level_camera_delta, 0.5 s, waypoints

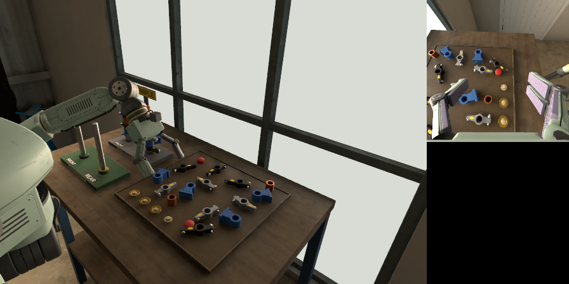R -127 433 668, 50 76 -41, -63 0 -77, 109. Base. Camera 1443, 1 47 88, 100 -2 0

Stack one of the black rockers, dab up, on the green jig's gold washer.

R571580440498573499500 B500500500
